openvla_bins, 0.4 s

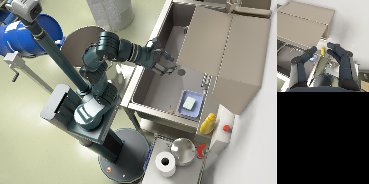R 113 -95 716, 91 20 37, 1 86 -50, 23, tips 0 -22 121, 10 16 122, -10 16 122. Camera 1366, -16 -45 -88

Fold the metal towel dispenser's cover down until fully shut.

174 79 144 123 149 137 57 128 123 131 128 136 131 128 135 131
